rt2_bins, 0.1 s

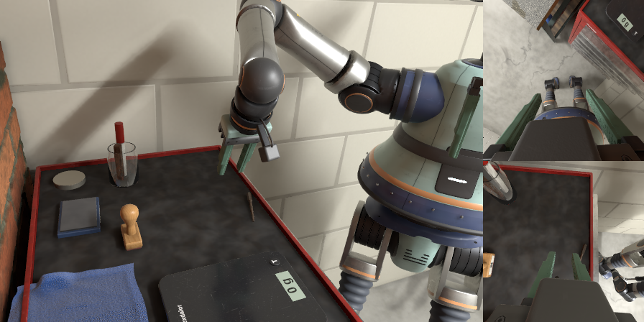R 348 -427 110, -33 -31 -89, -69 73 0, 30. L 347 -19 240, 0 0 -100, 0 -100 0, 80. Camera 955 -184 473, -83 -30 -47, -38 92 7

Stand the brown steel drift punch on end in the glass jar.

0 128 135 123 137 119 119 161 128 128 128 128 128 128 0
